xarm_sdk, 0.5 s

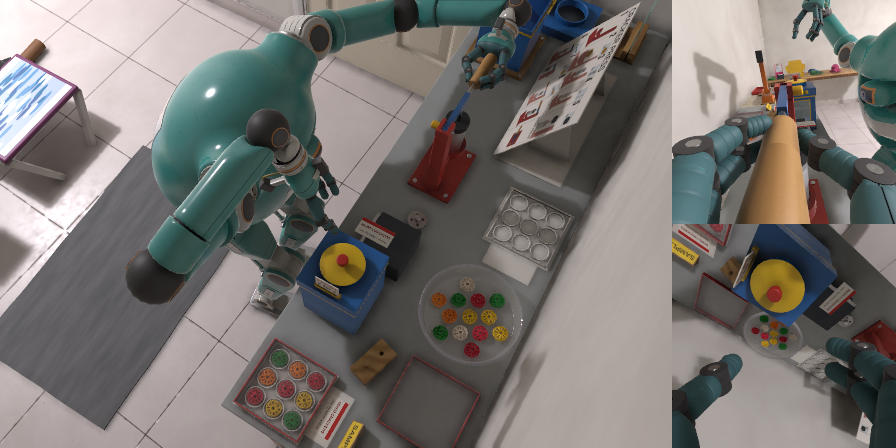R 299 -226 384, 43 -1 -90, -39 90 -19, 70, tips 0 -44 146, 12 43 146, -12 43 146. L 493 267 255, -21 -98 -2, -96 21 -17, 17, tips 0 17 145, 12 -18 146, -12 -17 146. Base. Camera 506 -734 1440, -16 41 -90, 95 32 -2
right.set_servo_cartesian([298.6, -226.4, 384.1, -168.0, 22.3, -152.2])
right.set_gripper_position(471)
right.move_thumb(0.0, -44.3, 145.7)
right.move_index(11.5, 42.7, 146.4)
right.move_middle(-11.5, 42.7, 146.4)
left.set_servo_cartesian([493.4, 267.2, 255.3, -98.0, -80.3, 175.9])
left.set_gripper_position(113)
left.move_thumb(0.0, 16.8, 144.7)
left.move_index(11.5, -17.6, 146.0)
left.move_middle(-11.5, -16.6, 146.3)
base.move(0.0, 0.0, 0.0)

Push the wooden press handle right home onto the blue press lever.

right.set_servo_cartesian([298.2, -227.7, 383.9, -168.0, 22.4, -152.2])
right.set_gripper_position(474)
right.move_thumb(0.0, -44.4, 145.7)
right.move_index(11.5, 42.4, 146.5)
right.move_middle(-11.5, 42.4, 146.5)
left.set_servo_cartesian([490.1, 249.0, 255.0, -98.6, -80.2, 176.1])
left.set_gripper_position(10)
left.move_thumb(0.0, -12.0, 129.9)
left.move_index(11.5, 5.3, 136.1)
left.move_middle(-11.5, 8.2, 135.5)
base.move(0.0, -0.1, 0.0)
